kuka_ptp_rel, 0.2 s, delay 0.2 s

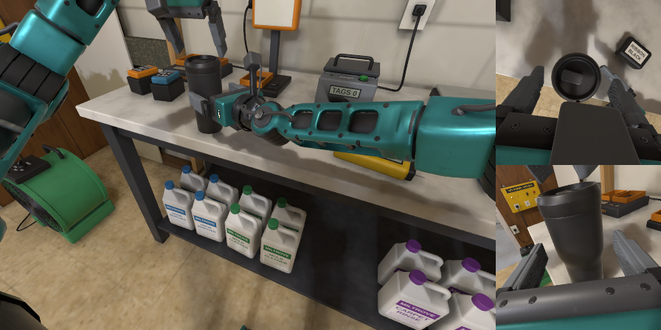R joints 94 -15 -112 61 -31 -18 -40, 538 318 907, 48 87 -7, 87 -49 -1, 94. L joints 88 49 -47 83 67 -110 29, 551 352 1001, 42 4 -90, 10 -99 0, 94. Torso joints 23. Camera 118 36 1108, 70 33 -64, 42 -91 0

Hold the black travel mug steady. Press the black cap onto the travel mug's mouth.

R: PTP_REL {A1 2.42, A2 5.13, A3 -1.16, A4 9.62, A5 1.36, A6 -4.15, A7 -1.27}
L: PTP_REL {A1 6.04, A2 1.53, A3 -4.92, A4 1.65, A5 4.70, A6 -0.66, A7 2.18}
SET_torso({t1 0.9})
